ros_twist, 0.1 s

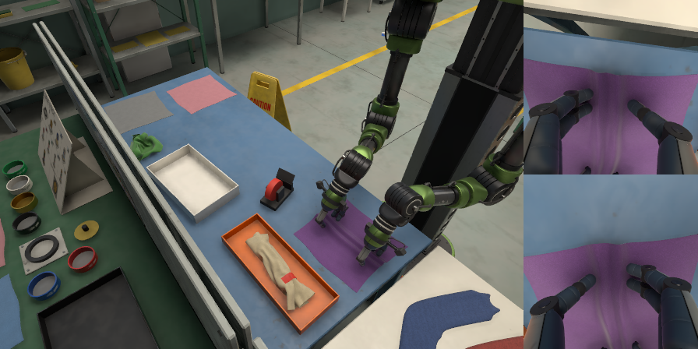R 508 -67 16, 0 0 -100, -100 3 0, 42, tips 0 -29 144, 12 30 146, -12 29 146. L 510 108 17, 0 0 -100, 100 1 0, 48, tips 0 32 145, 12 -32 146, -12 -33 146. Base. Camera 1076 342 944, -40 -57 -72, -79 61 -3

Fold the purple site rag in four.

right_twist: {linear: {x: 0.000, y: 0.000, z: 0.000}, angular: {x: 0.00, y: 0.00, z: 0.00}}
right_gripper: {position: 0.009}
right_thumb: {thumb_x: 0.000, thumb_y: 0.019, thumb_z: -0.003}
right_index: {index_x: 0.000, index_y: -0.014, index_z: 0.001}
right_middle: {middle_x: 0.000, middle_y: -0.018, middle_z: 0.001}
left_twist: {linear: {x: 0.000, y: 0.000, z: 0.000}, angular: {x: 0.00, y: 0.00, z: 0.00}}
left_gripper: {position: 0.049}
left_thumb: {thumb_x: 0.000, thumb_y: 0.000, thumb_z: 0.000}
left_index: {index_x: 0.000, index_y: 0.000, index_z: 0.000}
left_middle: {middle_x: 0.000, middle_y: 0.000, middle_z: 0.000}
cmd_vel: {linear: {x: 0.000, y: 0.000}, angular: {z: 0.00}}
